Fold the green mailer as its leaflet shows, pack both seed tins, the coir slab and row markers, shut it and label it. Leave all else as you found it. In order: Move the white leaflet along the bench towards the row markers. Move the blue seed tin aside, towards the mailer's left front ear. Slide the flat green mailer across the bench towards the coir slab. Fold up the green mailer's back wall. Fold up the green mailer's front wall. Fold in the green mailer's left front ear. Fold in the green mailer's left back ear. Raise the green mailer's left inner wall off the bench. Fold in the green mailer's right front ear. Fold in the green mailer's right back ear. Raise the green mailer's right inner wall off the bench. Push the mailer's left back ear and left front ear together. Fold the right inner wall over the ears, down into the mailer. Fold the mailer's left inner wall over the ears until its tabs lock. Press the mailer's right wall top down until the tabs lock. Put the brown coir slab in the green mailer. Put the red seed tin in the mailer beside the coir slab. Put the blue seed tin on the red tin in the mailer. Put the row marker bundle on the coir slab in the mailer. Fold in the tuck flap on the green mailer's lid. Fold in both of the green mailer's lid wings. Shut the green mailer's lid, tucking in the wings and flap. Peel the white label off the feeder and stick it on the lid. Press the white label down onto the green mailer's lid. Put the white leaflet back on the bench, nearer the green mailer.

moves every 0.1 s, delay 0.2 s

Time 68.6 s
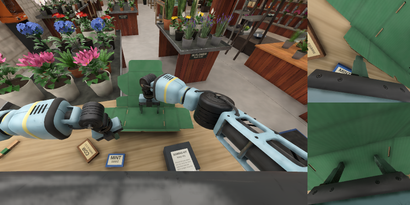C549 R494636345500599483600500500090e547566300 L452627302512599504592488536000e375560277 E500550

L482502513501519499500
L492497521500508500500
L499493526500502500500
L504491527500500499500
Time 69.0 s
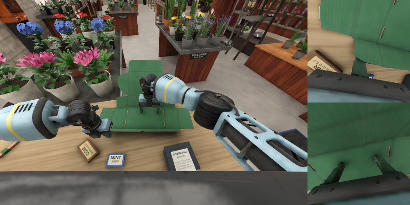C549 R494636345500599483600500500090e547566300 L443629306516599500599484501000e368556269 E500550

L511489525500500497500
L519487523500500495500
L527489518500500492500
L533493512500500490500
